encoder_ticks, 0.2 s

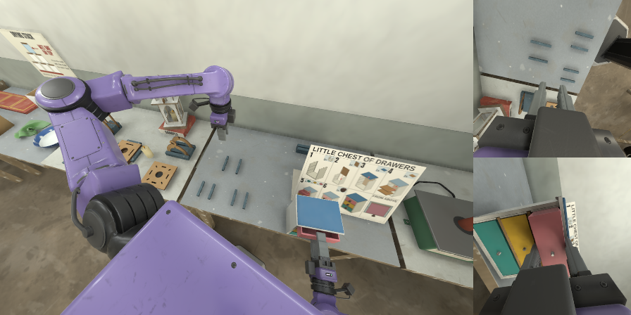R joints 47 62 55 124 -109 89 -169, 350 -150 142, 92 40 0, 0 0 100, 45. L joints 137 71 47 117 -45 -103 4, 439 319 326, 1 0 -100, -93 -37 -1, 24. Torso joints 826. Base. Camera 111 41 772, 48 32 -81, 55 -83 0
2578,2751,2679,3454,809,3064,121,45,3607,2856,2583,3382,1541,872,2095,24,826,0,0,2048

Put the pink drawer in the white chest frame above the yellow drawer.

2577,2749,2680,3452,808,3066,121,30,3606,2856,2584,3381,1541,872,2095,24,826,0,0,2048
